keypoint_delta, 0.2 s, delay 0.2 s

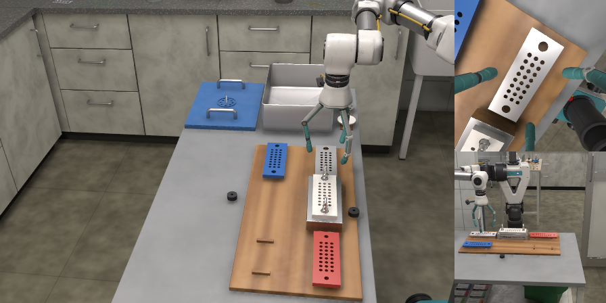R 249 822 1214, 0 100 0, 99 0 -15, 102, tips 0 -58 199, 50 28 199, -49 28 199. Camera 889, -2 56 83, 100 4 0

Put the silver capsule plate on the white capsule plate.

R499526501512499497487499501t500507500i494497500m506496500
